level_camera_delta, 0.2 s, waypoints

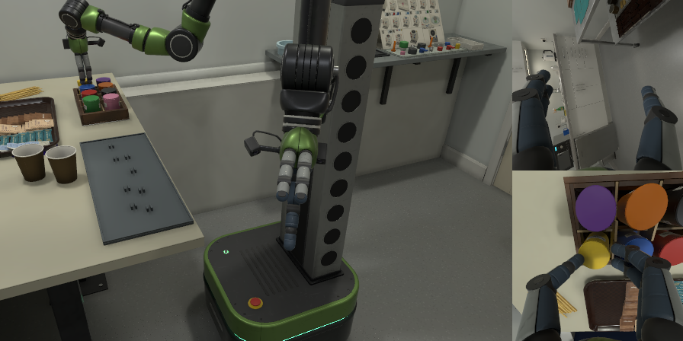R -578 467 1440, 0 100 0, 47 0 -88, 38, tips 0 -28 145, 12 27 146, -12 27 146. L 58 354 487, -14 45 -88, 7 89 45, 126, tips 0 75 145, 12 -74 147, -12 -74 147. Base. Camera 1306, 1 50 87, 100 -3 0

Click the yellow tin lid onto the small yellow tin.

R500497500500500500504t500496501i500500501m500501500 L500500500 B500500500
